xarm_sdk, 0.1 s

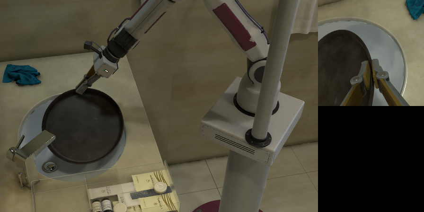R 591 301 895, 50 37 -79, 64 -76 5, 6. Camera -396 1473 2131, 37 -66 -65, -86 -51 4
arm.set_servo_cartesian([591.2, 300.6, 894.9, 176.4, -37.9, 42.4])
arm.set_gripper_position(35)

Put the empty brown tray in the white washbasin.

arm.set_servo_cartesian([610.1, 308.9, 829.9, 183.3, -35.7, 35.6])
arm.set_gripper_position(3)
